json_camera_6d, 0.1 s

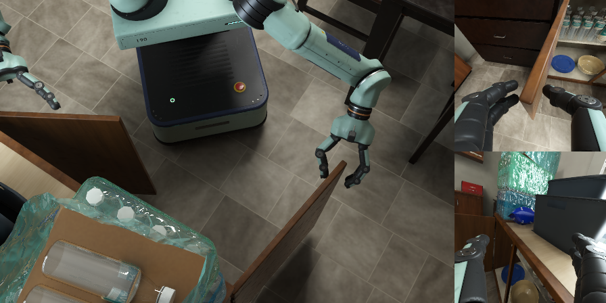R -534 -98 1300, 39 87 -30, -91 32 -26, 152, tips 0 -92 177, 15 90 178, -15 90 178. L 305 65 1401, -21 90 39, -95 -28 14, 46, tips 0 35 177, 15 -32 178, -15 -34 178. Camera 2012, -2 -38 -92
{"right": {"position": [-0.534, -0.098, 1.300], "rotation": [0.133, -0.373, -0.918, -0.911, 0.319, -0.261], "gripper": 0.152, "thumb": [0.000, -0.092, 0.177], "index": [0.015, 0.090, 0.178], "middle": [-0.015, 0.090, 0.178]}, "left": {"position": [0.305, 0.065, 1.401], "rotation": [-0.235, 0.342, -0.910, -0.949, -0.283, 0.139], "gripper": 0.046, "thumb": [0.000, 0.035, 0.177], "index": [0.015, -0.032, 0.178], "middle": [-0.015, -0.034, 0.178]}}

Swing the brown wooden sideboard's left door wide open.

{"right": {"position": [-0.534, -0.097, 1.300], "rotation": [0.133, -0.373, -0.918, -0.911, 0.319, -0.261], "gripper": 0.152, "thumb": [0.000, -0.092, 0.177], "index": [0.015, 0.090, 0.178], "middle": [-0.015, 0.090, 0.178]}, "left": {"position": [0.312, 0.070, 1.399], "rotation": [-0.234, 0.337, -0.912, -0.949, -0.281, 0.140], "gripper": 0.045, "thumb": [0.000, 0.034, 0.176], "index": [0.015, -0.033, 0.178], "middle": [-0.015, -0.034, 0.178]}}
